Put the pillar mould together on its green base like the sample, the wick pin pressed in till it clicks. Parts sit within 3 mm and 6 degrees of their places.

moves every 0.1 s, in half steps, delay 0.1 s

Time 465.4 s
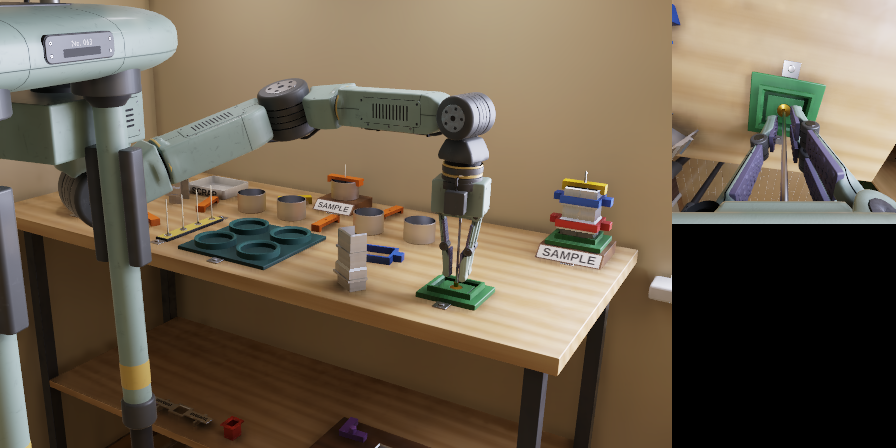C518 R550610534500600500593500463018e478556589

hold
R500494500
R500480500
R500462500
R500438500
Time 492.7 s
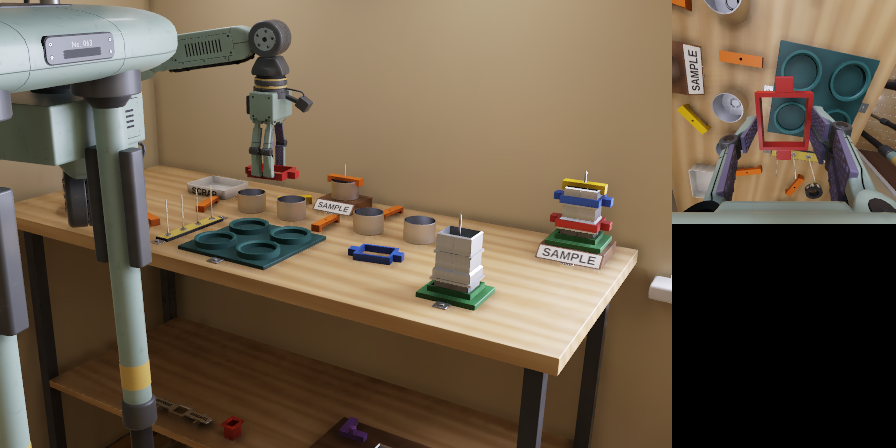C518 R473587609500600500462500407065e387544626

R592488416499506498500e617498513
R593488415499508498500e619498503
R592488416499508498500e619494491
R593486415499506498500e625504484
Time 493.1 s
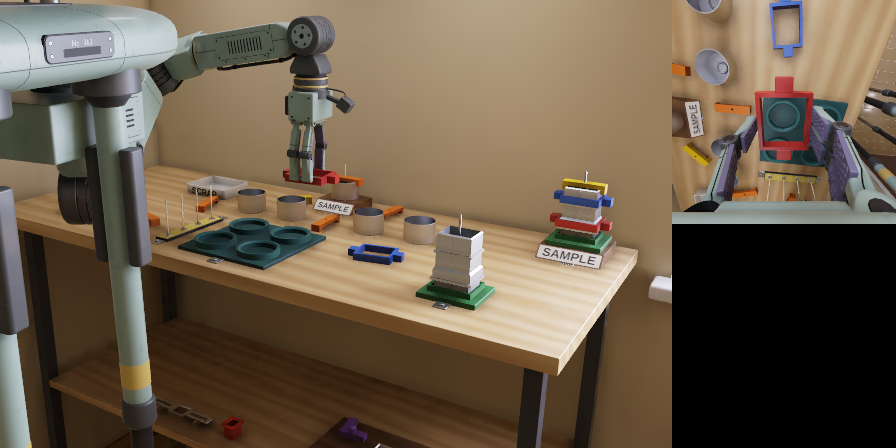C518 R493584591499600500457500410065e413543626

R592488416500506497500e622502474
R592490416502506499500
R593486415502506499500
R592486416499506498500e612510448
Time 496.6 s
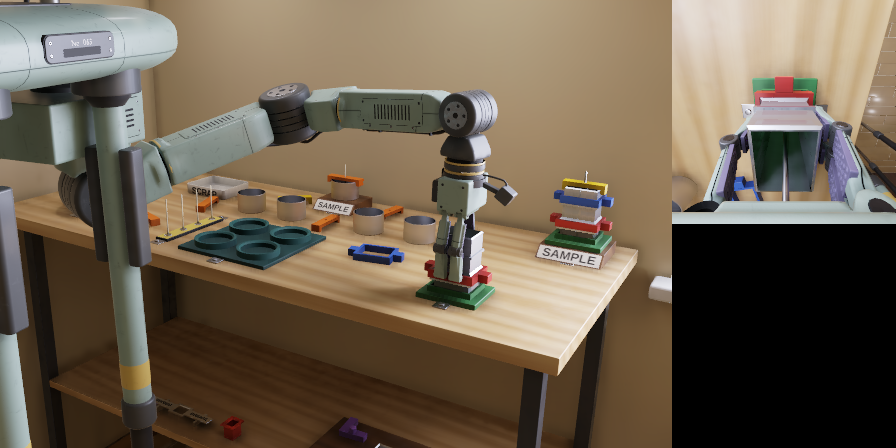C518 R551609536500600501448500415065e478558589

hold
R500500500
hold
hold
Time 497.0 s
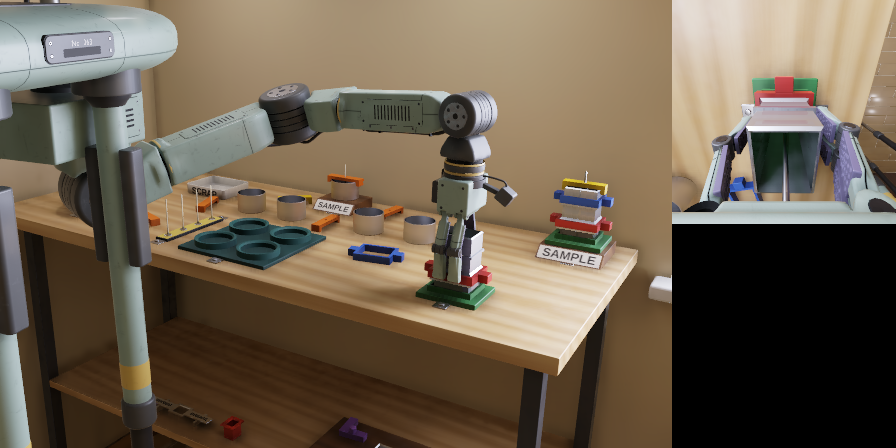C518 R551610536500600501448500415080e478558589

hold
R500492500
R500476500
R500454500
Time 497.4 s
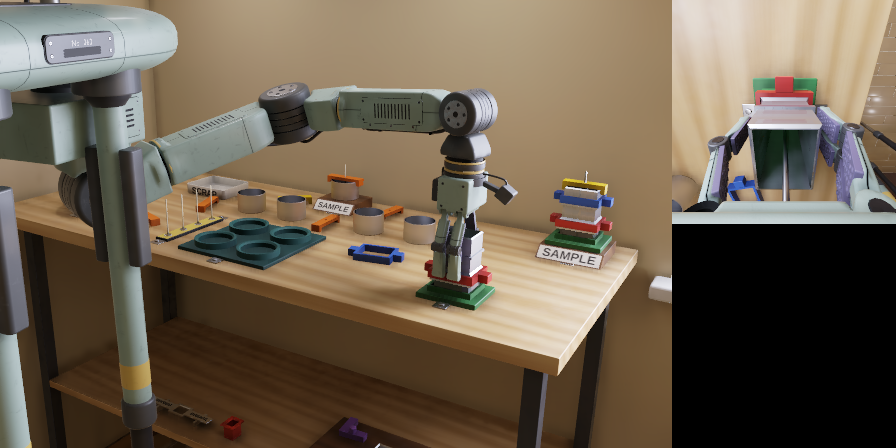C518 R551607536500600501448500415080e478557589

R500430500
R495416506
R486412518
R471436541500496500497
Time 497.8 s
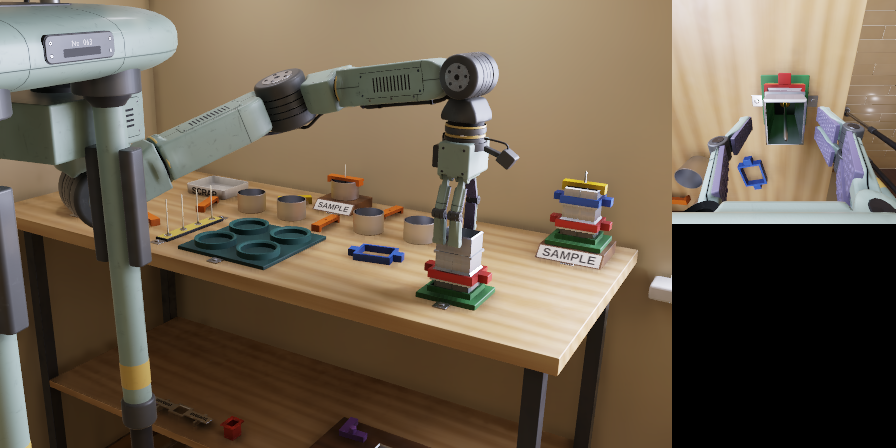C518 R549591538500600500448500415080e476549587

R455478566500492500500
R444516581500490500500
R443532583500488500500
R441536581498488501500
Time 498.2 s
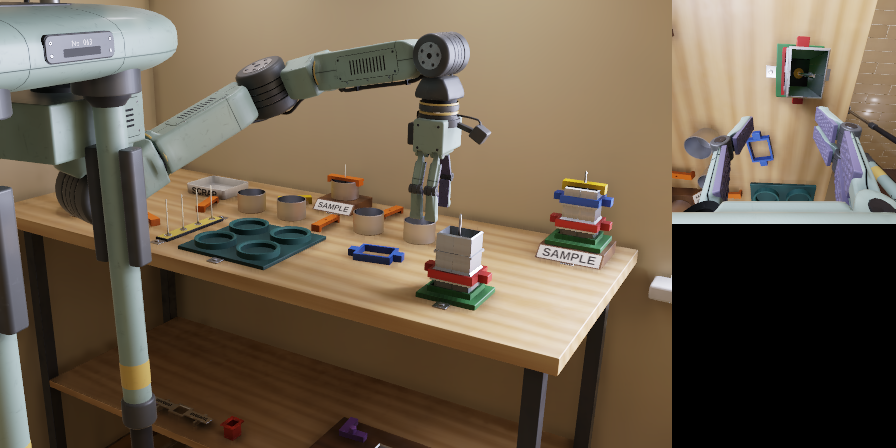C518 R538591554501600501454501411077e464548602

R443536580498488501500
R444536581501488502500
R444538581501488502500
R451540571498492501500
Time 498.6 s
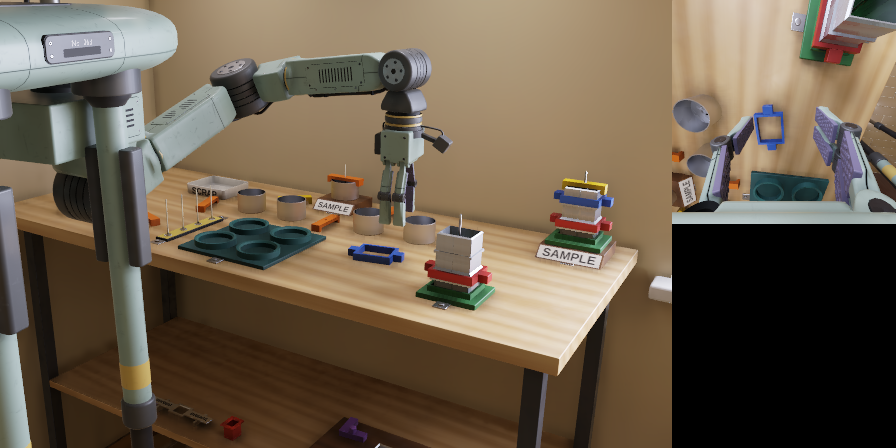C518 R526599571501600501462501408077e449551617

R462542555498494501500
R474536535
R488526517
R496516505
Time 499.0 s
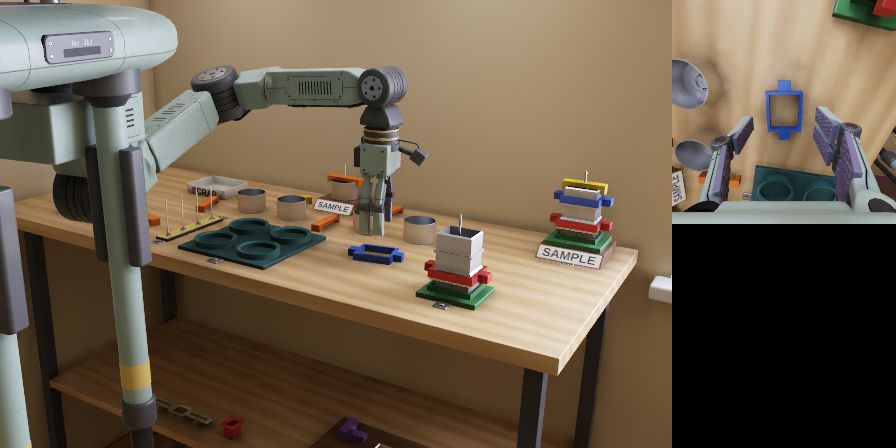C518 R520606580500600500464500407077e441555623

hold
hold
hold
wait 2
R497514500500498500500
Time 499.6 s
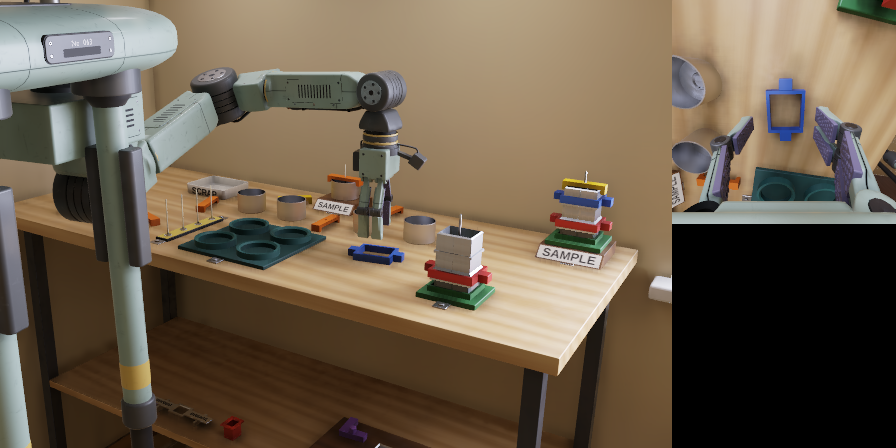C518 R520607580500600500464500407077e441555623

R496530498500498500492
R496542498
R499544498
R500536500
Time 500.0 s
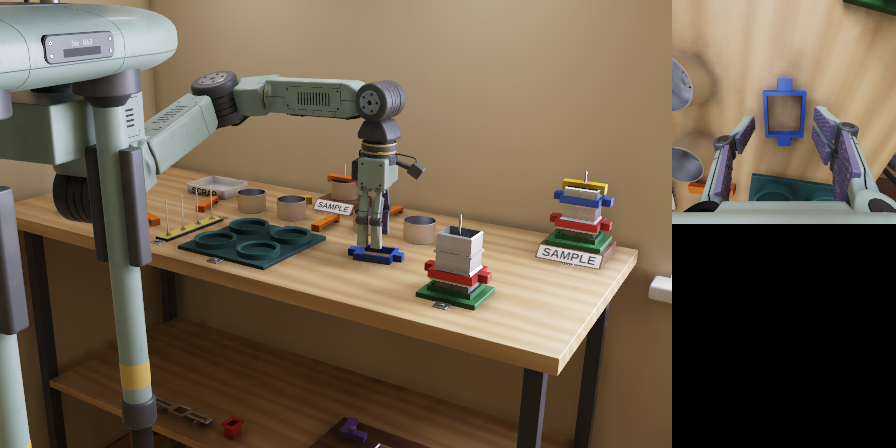C518 R519614580500600500465500406069e441558625

R500522500
R500510500
hold
hold
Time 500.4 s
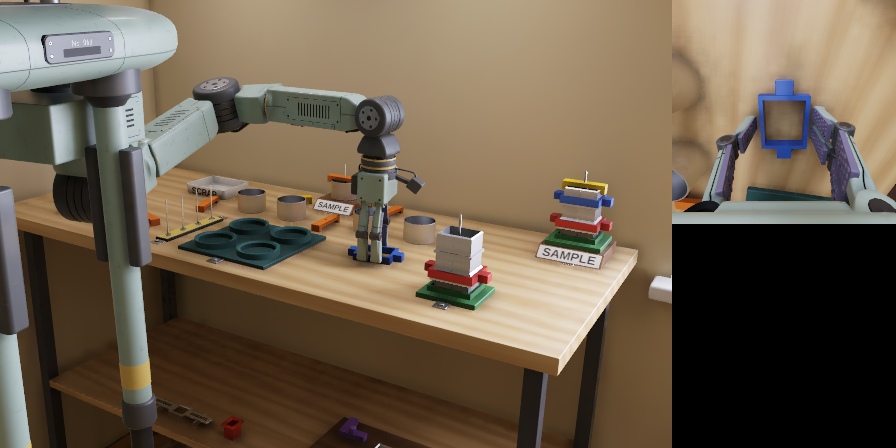C518 R519618580500600500465500406069e441560625

R498500501500500500485
hold
hold
hold
hold
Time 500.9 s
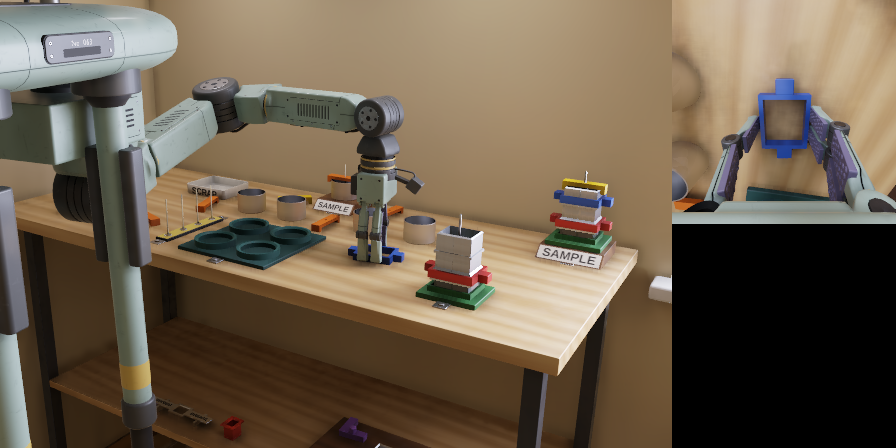C518 R519618580500600500465500406059e441560625

hold
R502496499500500500492
R502482499
R500464500
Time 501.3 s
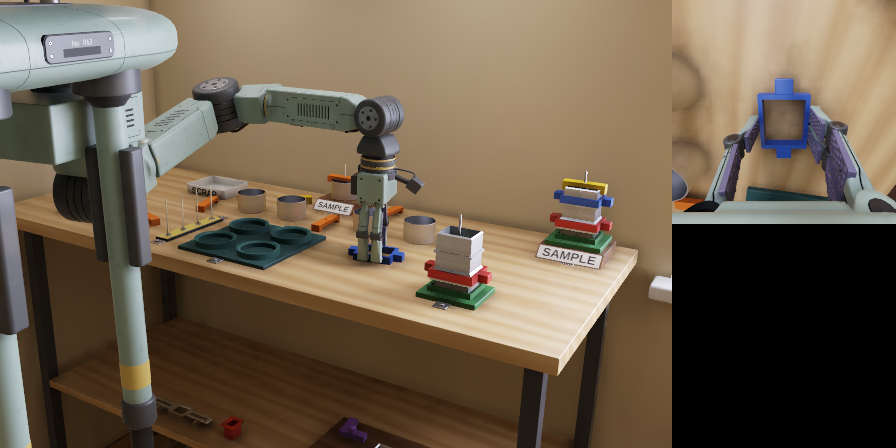C518 R519618580500600500465500406059e441559625

R500436500
R504414495
R517408476501502502500
R531414455501506502500
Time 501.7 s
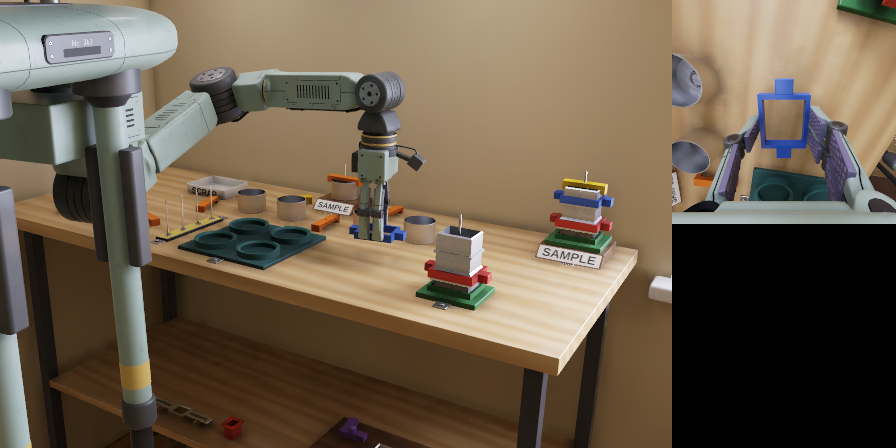C518 R520602579500600500465500406058e443551621

R545424437500510500500
R553436425500512500500
R558448422500512500500
R562456416502512499500
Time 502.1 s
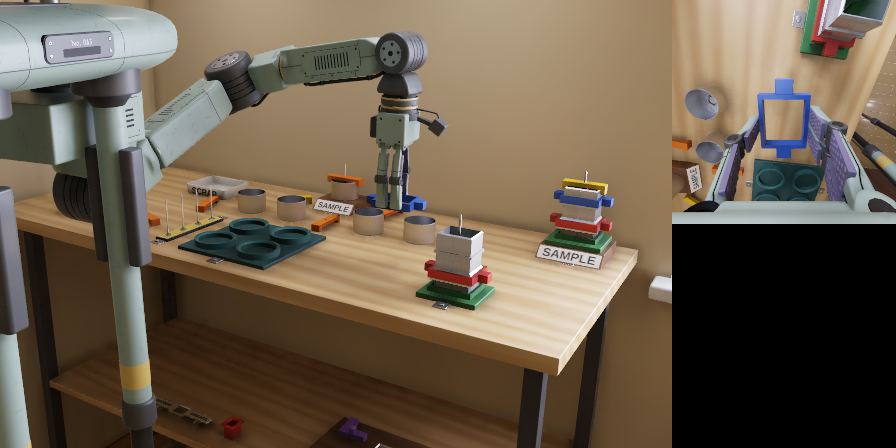C518 R530587565499600500458500409058e457545608

R562462416500510497500
R562466416500510497500
R564480412499510498500
R559500416500508500500
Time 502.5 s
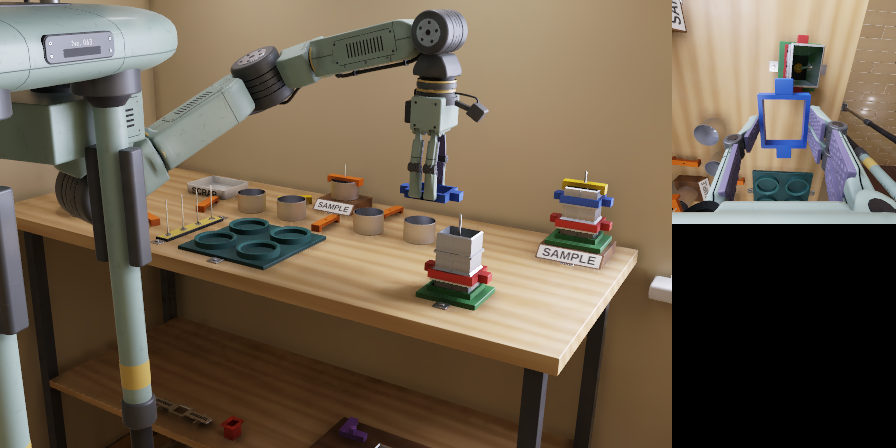C518 R543579547499600500451500413058e471543589

R541532445502506499500
R518556478
R505552496
R501532502
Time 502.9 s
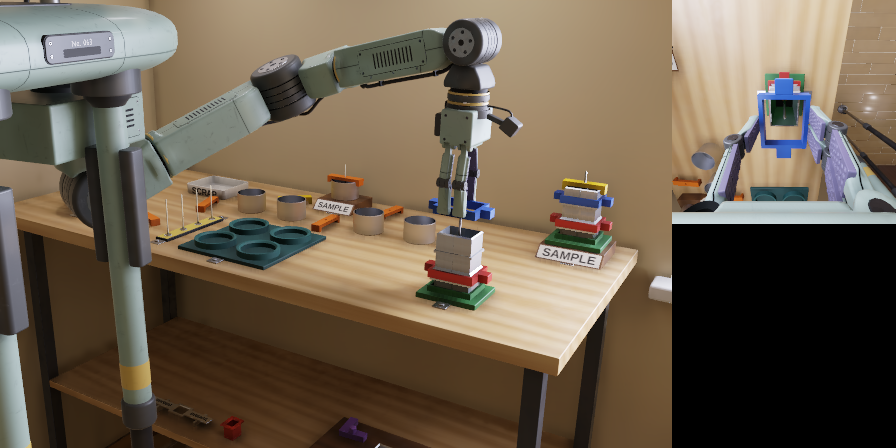C518 R551586536500600501448501415058e477547583

R500514500
hold
hold
hold
hold
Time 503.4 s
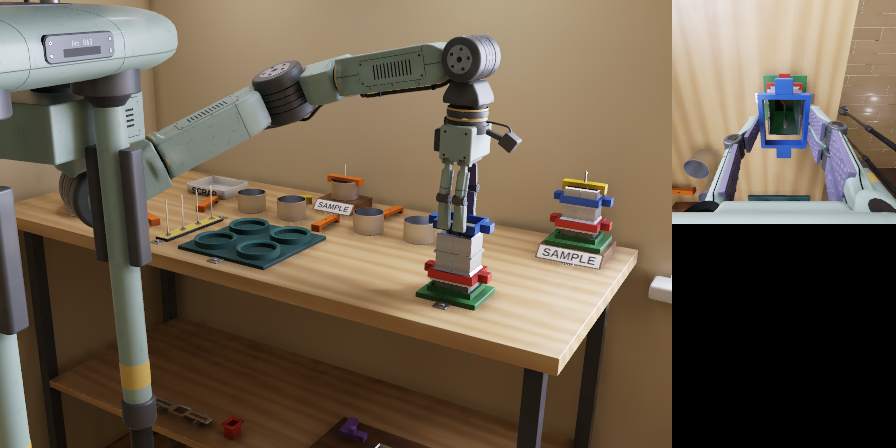C518 R551589536500600501448500415058e477548584

R500510500
R499518498499500498500
R499524498
R498524501
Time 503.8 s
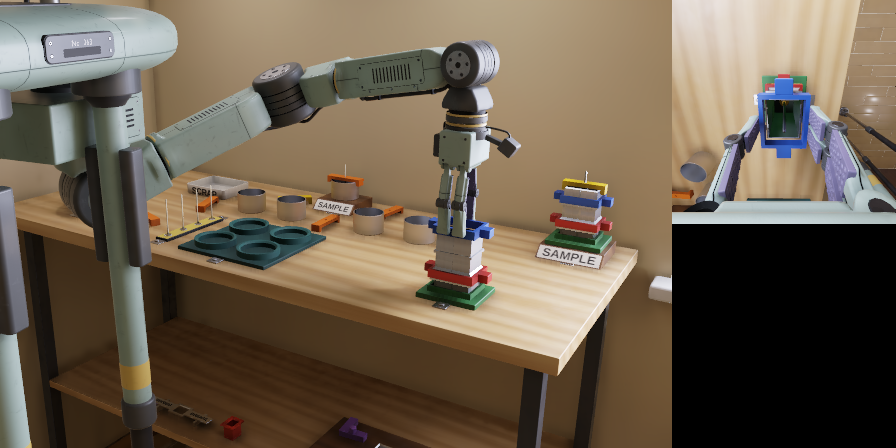C518 R551592536501600500448500415059e477549586

R501526502
R501526502
R500522500
R500514500
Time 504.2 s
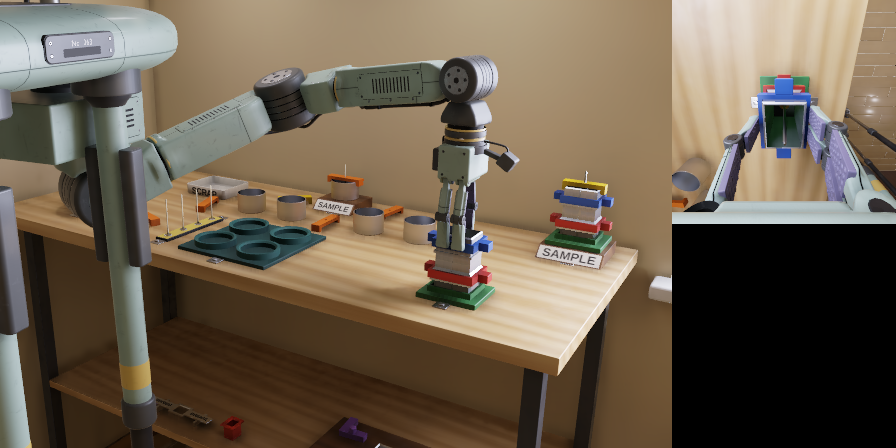C518 R551598536500600500448500415058e477552587

R500506500
R500502500
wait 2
R500502500500502500515
hold
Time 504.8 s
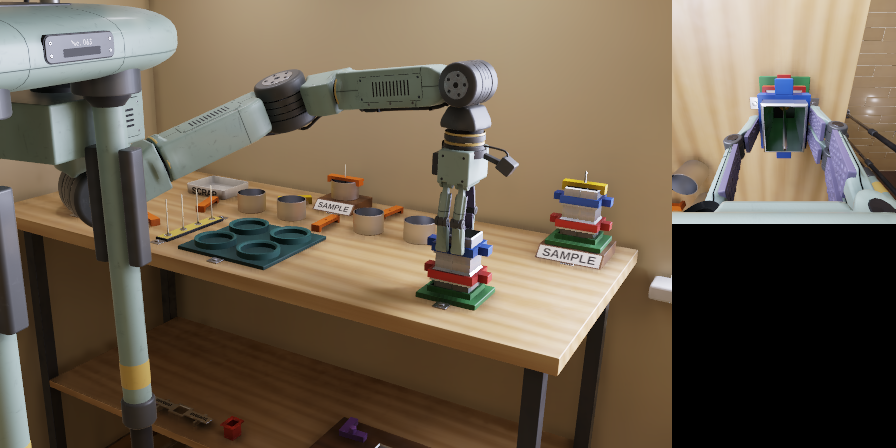C518 R551598536500600500448500415058e477552587

R500502500500500500500
hold
hold
hold
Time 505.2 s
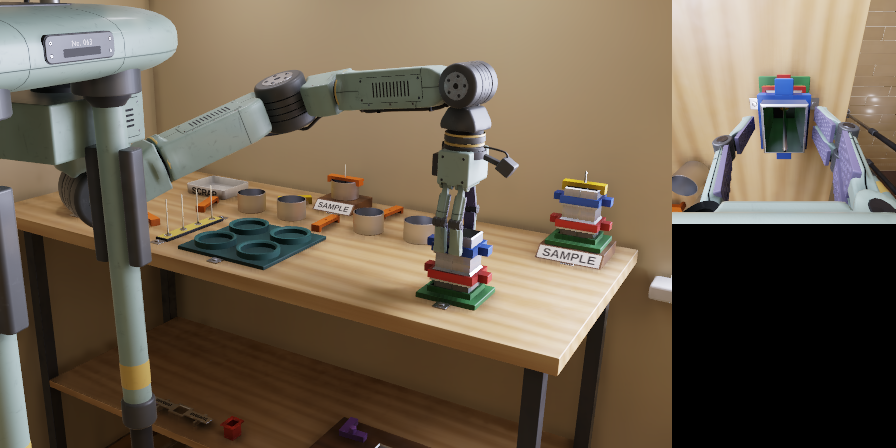C518 R551599536500600500448500415074e477552587

R500490500
R500474500
R493458511500502500522
R482448532500504500500
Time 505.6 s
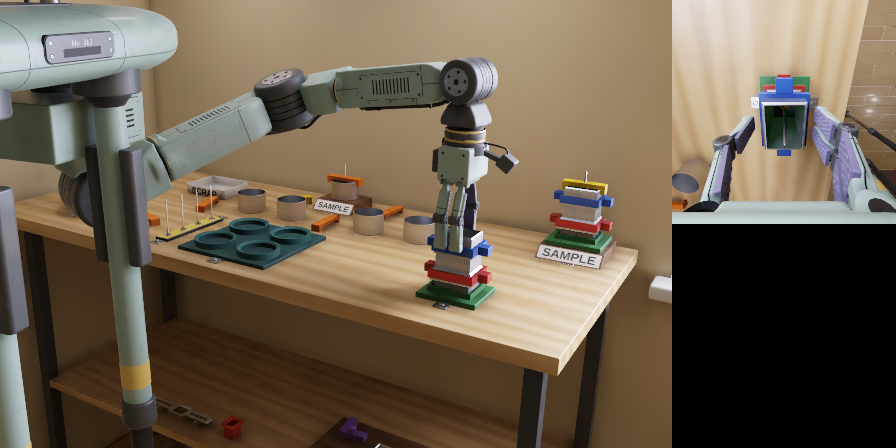C518 R550595537500600500447500415074e476550587

R468454563500506500500
R450472589500510500500
R441488607501514502500e434500584
R439496611500516503500e433512583
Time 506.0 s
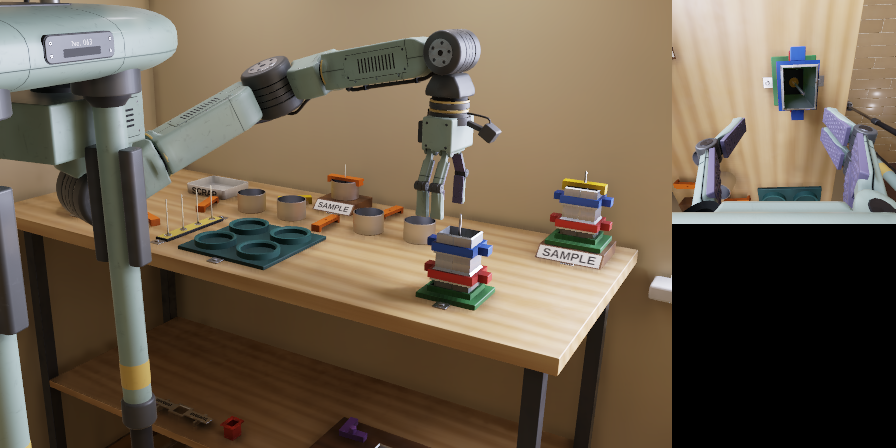C518 R542587552501600500442500418096e465547601

R441502609498518501500e426510578
R439504611500520500500e422512573
R441502609501520502500
R441502609501522502500
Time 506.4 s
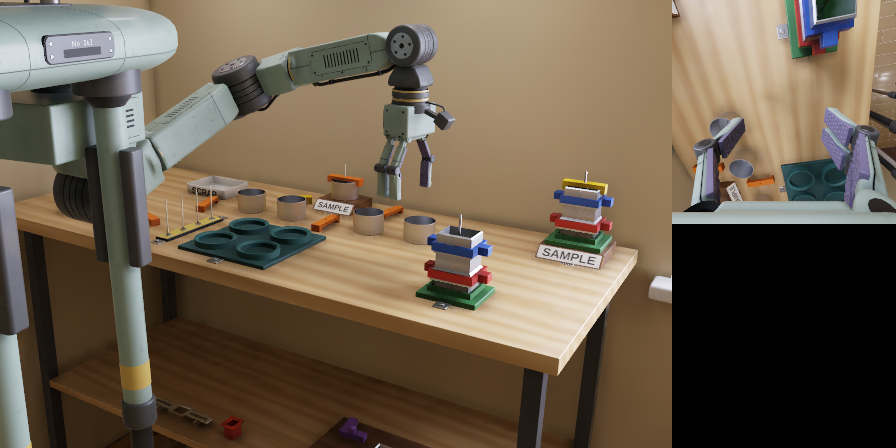C518 R529587576501600500431500427096e448550617

R439502611501522502500
R439502611501522502500
R439502611500524503500
R439502611500524503500e424508529
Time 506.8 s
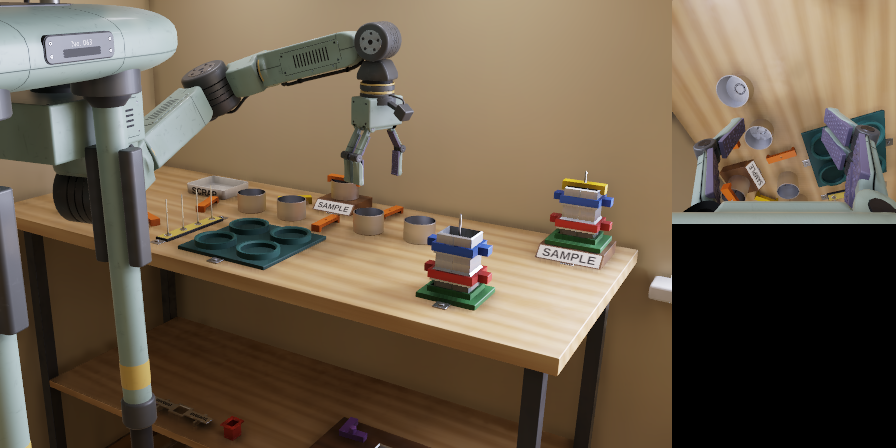C518 R516587600501600500420500440096e431554627

R440502608501522502500e421492519
R441502609501522502500e427500517
R441502609500522500500e435510515
R439502611500522500500e435496508
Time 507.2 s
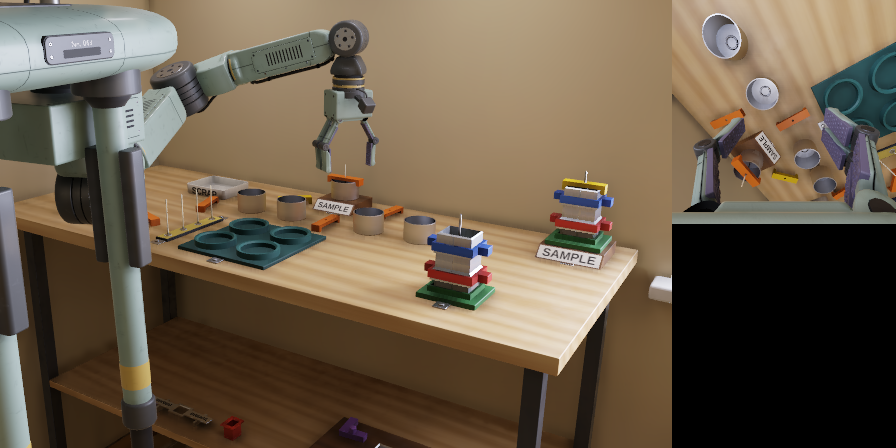C518 R503587624500600499411500455096e415554631

R440502608501522502500e440488501
R439500611503520500500
R441506609503518500500
R442512608501518502500
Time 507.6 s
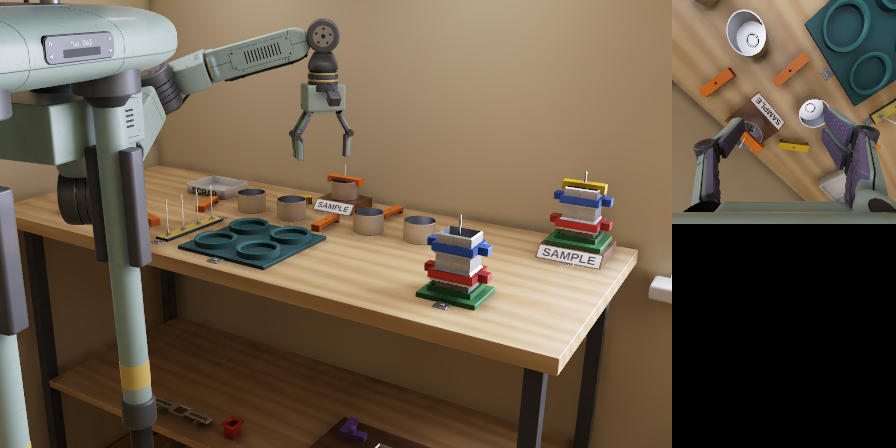C518 R489588648500600500405500470096e404554632

R445530601500516500500
R454554587500512500500e468512502
R468572560503508500500e474512502
R485574527503504500500e479524506
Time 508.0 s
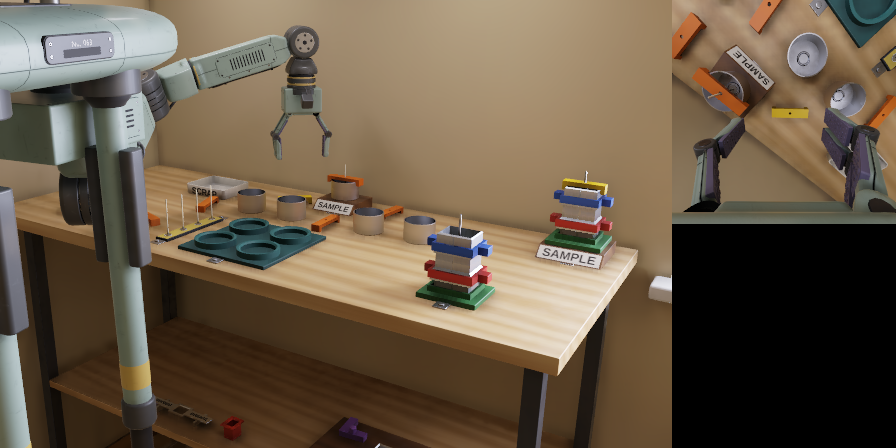C518 R478596669500600499402499480096e398558633

R496560505
R502540499
R502518499
R502506499
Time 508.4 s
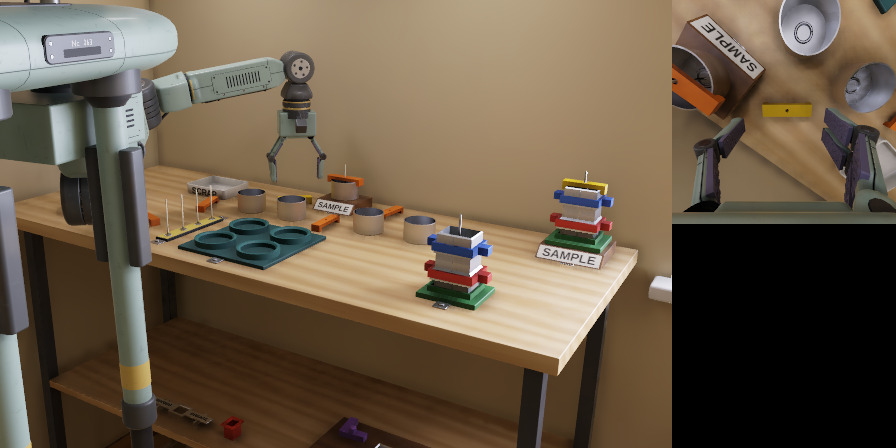C518 R477608670500600500402500481096e396562634

R500502500
hold
hold
hold
R496514498
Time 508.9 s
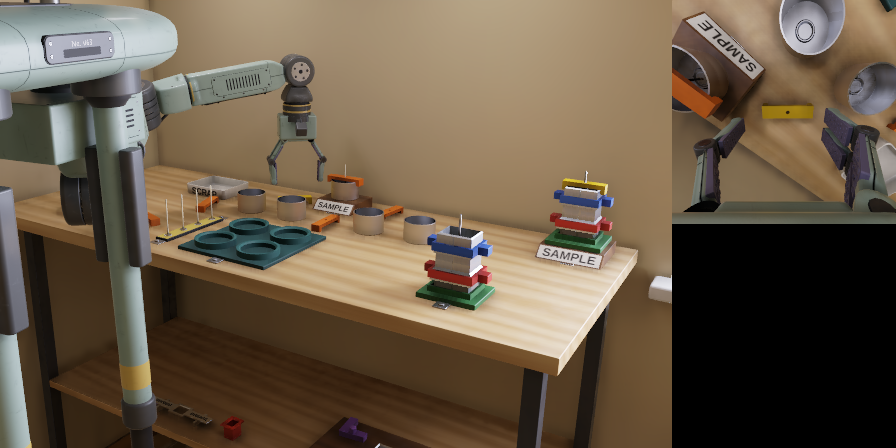C518 R477608670500600500402500481096e396562634

R493528498500500500491
R493542498
R496546498
R499536498
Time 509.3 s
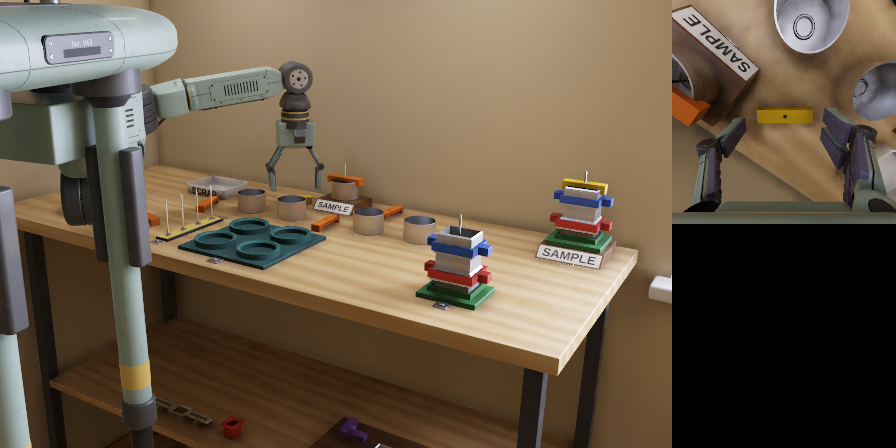C518 R476615670500600500402500481087e393566635

R499522498500500500487
R500510500
hold
hold
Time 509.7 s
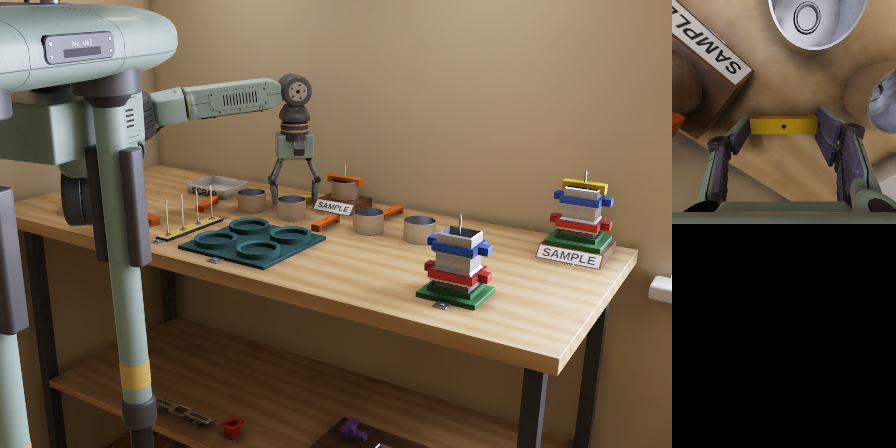C518 R476619670500600500402500481078e393568635

R500500500500500500493
hold
R500498500500500500504
R500484500
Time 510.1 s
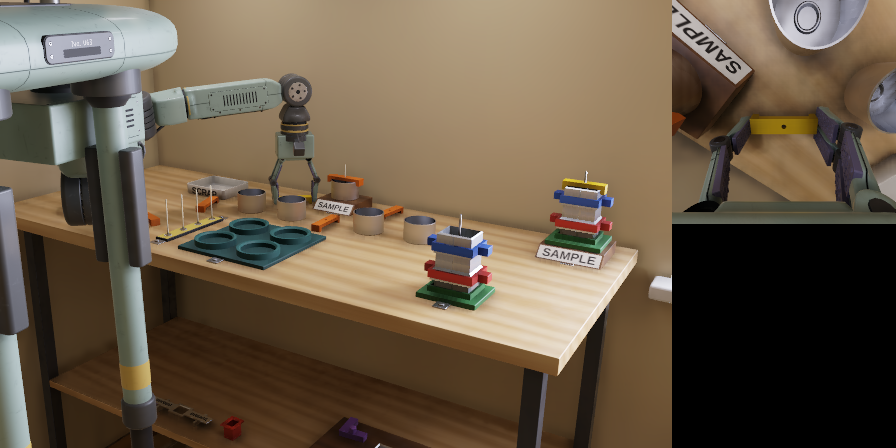C518 R476619670500600500402500481077e393568635

R500462500
R500432500
R502408496
R513392477500504500500
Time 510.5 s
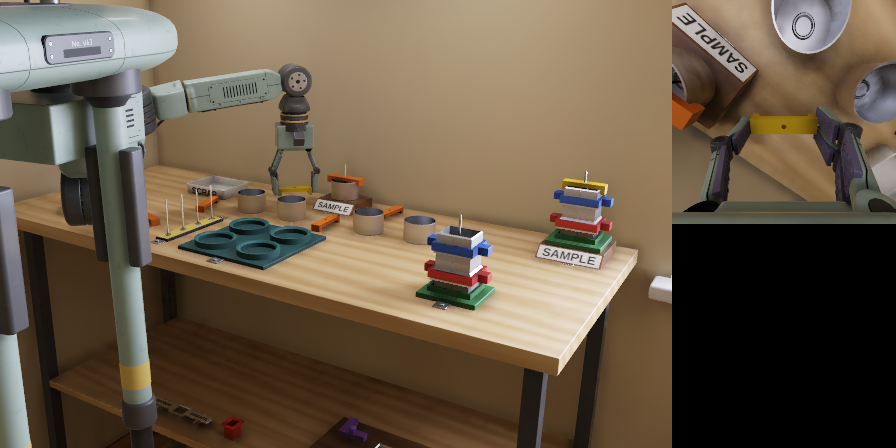C518 R476608670500600500402500481077e395561634

R526394455500508500500
R540416428500512500500
R553444405500514500500
R562468391500516500500
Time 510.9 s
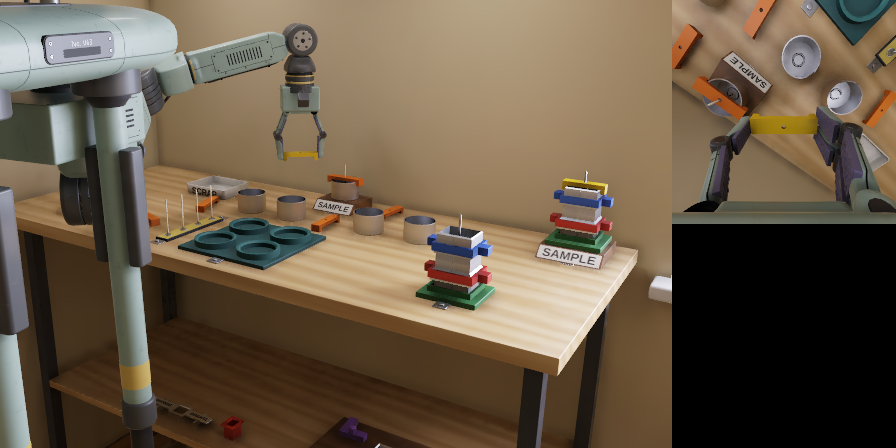C518 R482588658500600500401500488077e400551631

R564482387498518501500
R564490387497518500500
R562492388499520498500
R564490387499520498500
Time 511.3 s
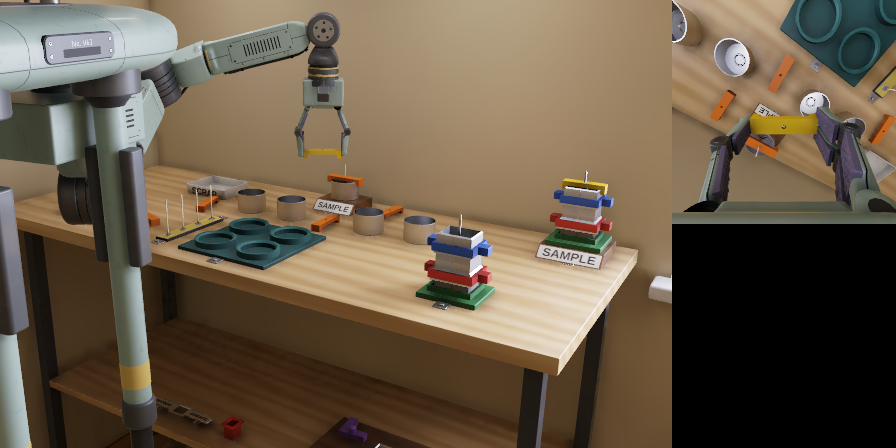C518 R496584633500600500400500501077e411548629

R564490387498520501500
R566490386498522501500
R562492388499522498500
R561490386499522498500
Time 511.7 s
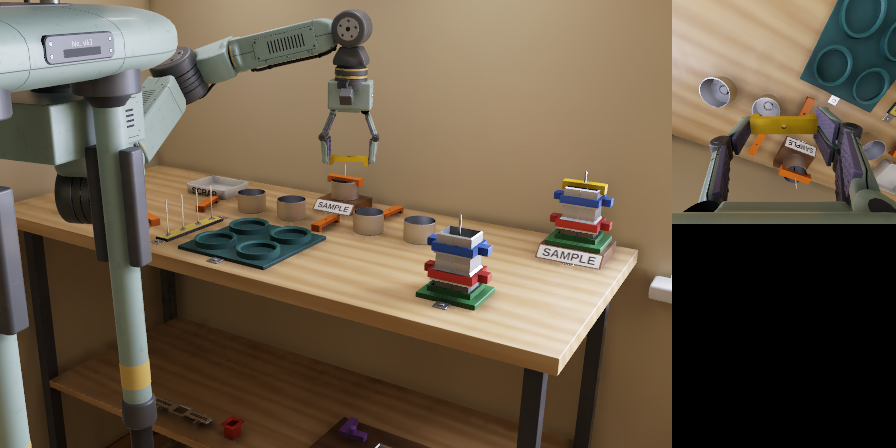C518 R510582608499600500401499517077e427545625

R564490387499522498500
R567490384500522500500
R564490387500520500500
R563490385499520498500
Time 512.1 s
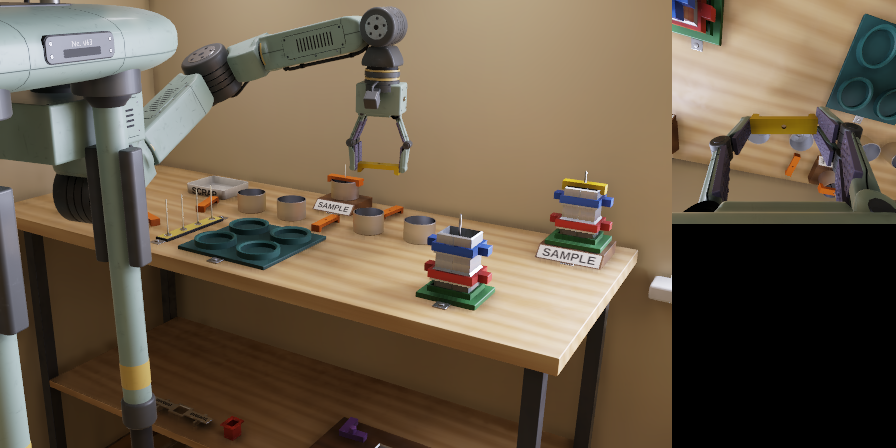C518 R524580583499600500406499533077e446543614

R564490387499518498500
R564490387499516498500
R562492388500516497500
R562496391500514497500
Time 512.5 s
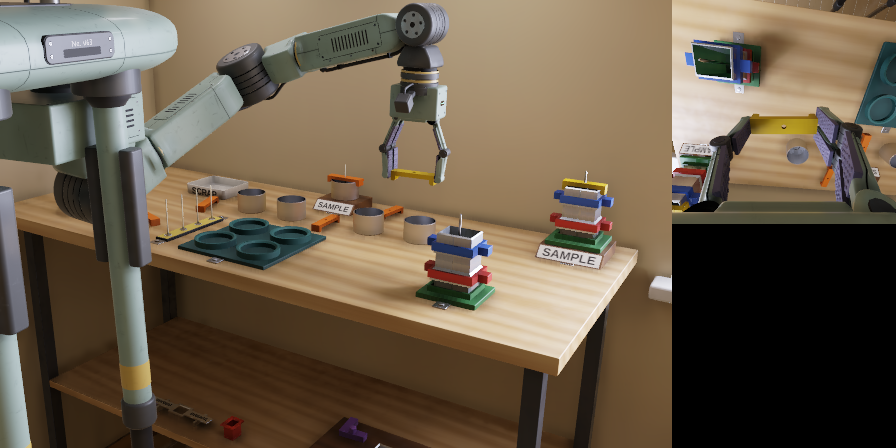C518 R538577558499600500411499545077e465542598

R560504398500512497500
R547520418499508498500
R532534447499504498500
R516534475499502498500
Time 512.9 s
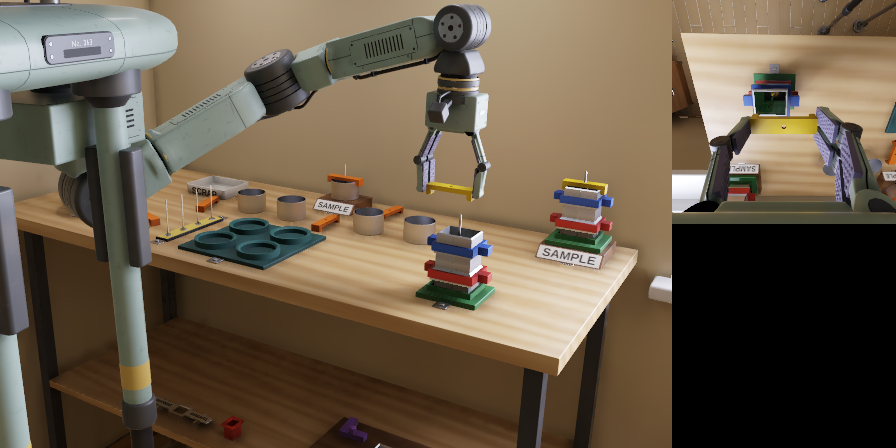C518 R549580538499600500415499552077e476545583

R505526494
R501514502
hold
hold
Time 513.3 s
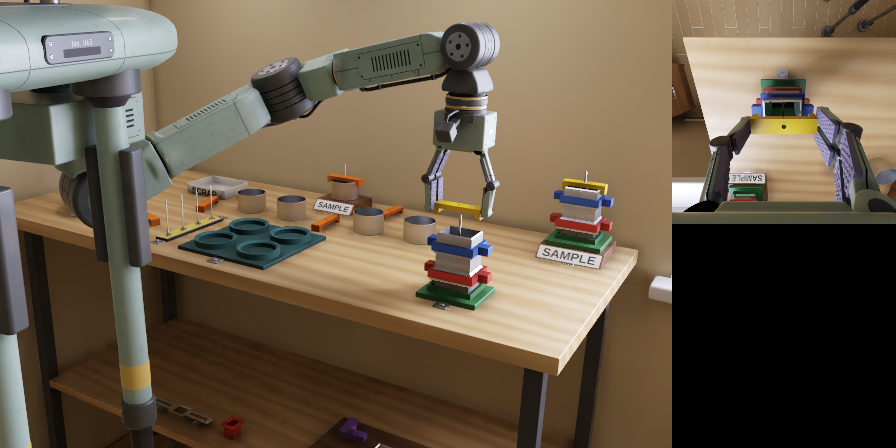C518 R550584536500600500415500553077e477547583

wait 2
R504508502
R505516504502500499500
R504522502
R500524500
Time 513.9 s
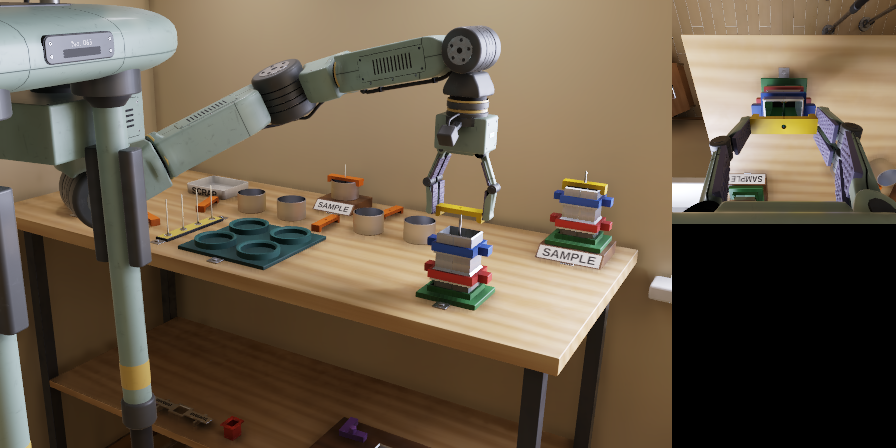C518 R551587536500600501415500553077e477548584

R500524500
R500524500
R500520500
R500516500
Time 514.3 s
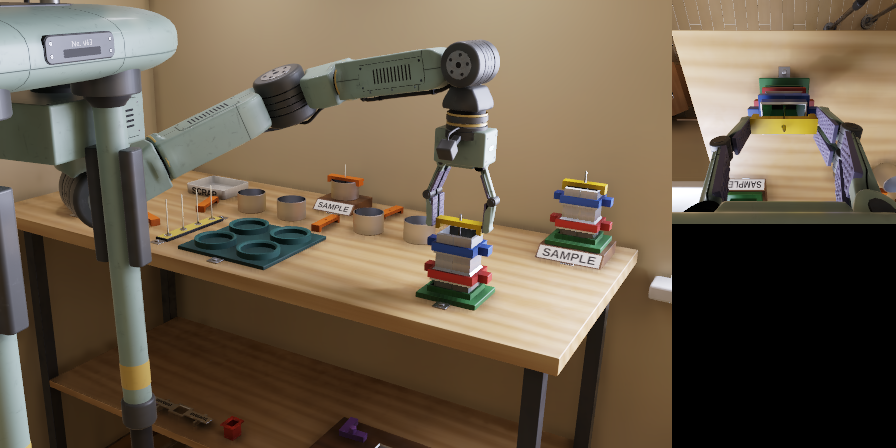C518 R551592536500600501415500553077e477550585

hold
R500504500
hold
hold
R500500500500500500515
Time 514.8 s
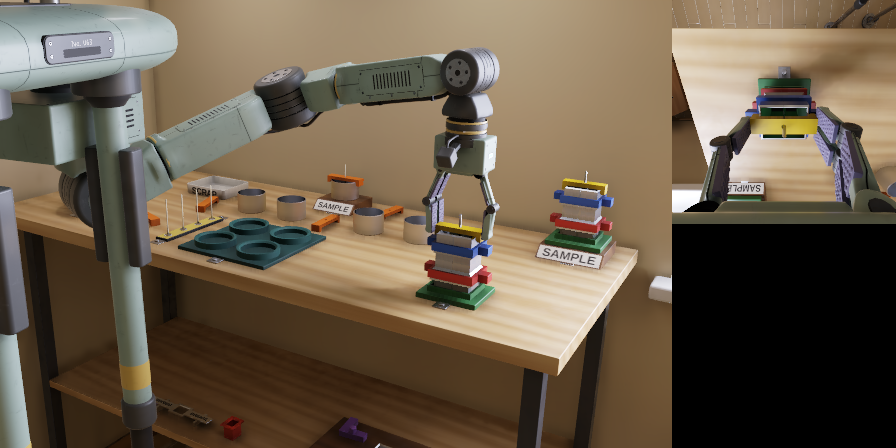C518 R551594536500600501415500553077e477551586

hold
hold
hold
hold
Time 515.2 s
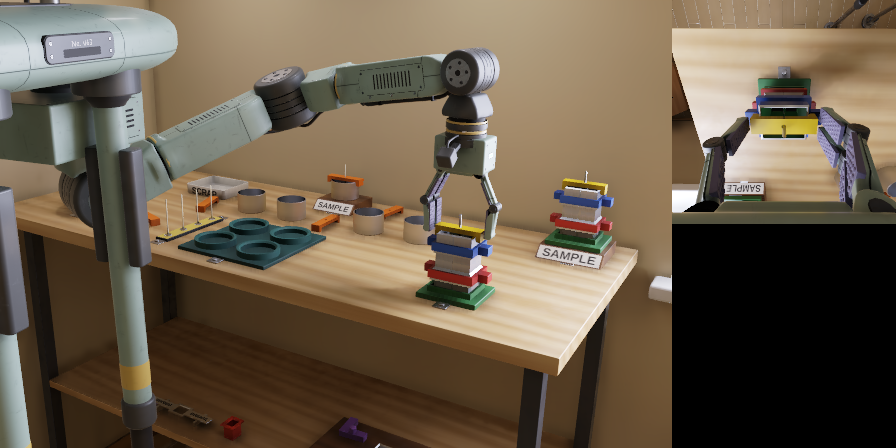C518 R551594536500600501415500553093e477550586

hold
R500498500
R500486500
R500468500
R500444500
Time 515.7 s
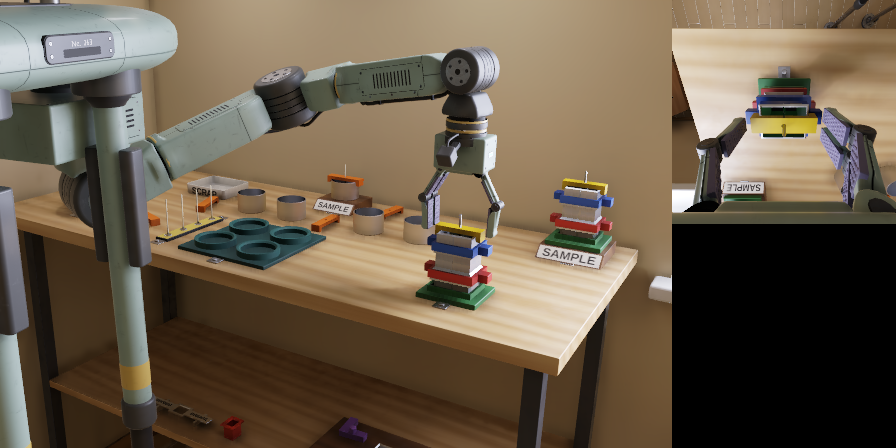C518 R551592536500600500415500553093e477549585

R500426500
R500426500
R500436500
R500456500
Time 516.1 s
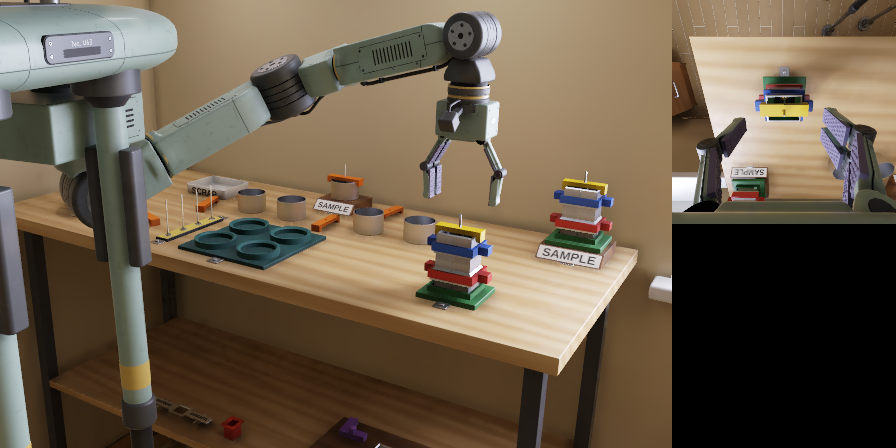C518 R551577536500600500415500553093e477543579

R500474500
R500490500
hold
hold
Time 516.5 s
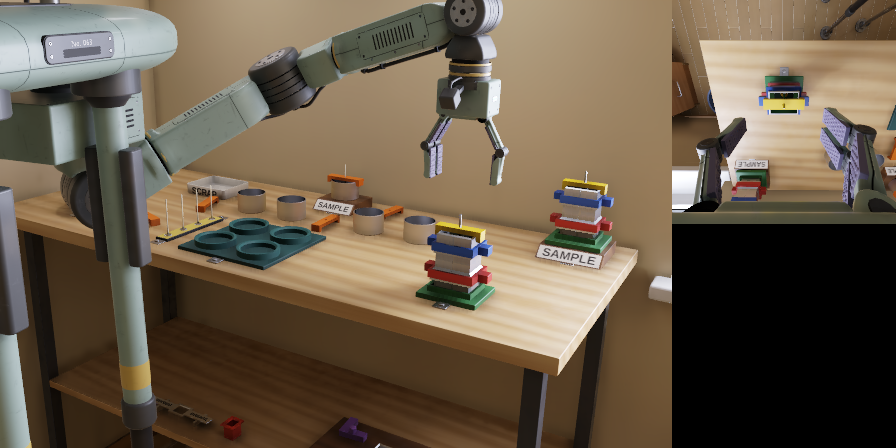C518 R551572536500600500415500553093e477542578

hold
hold
hold
hold
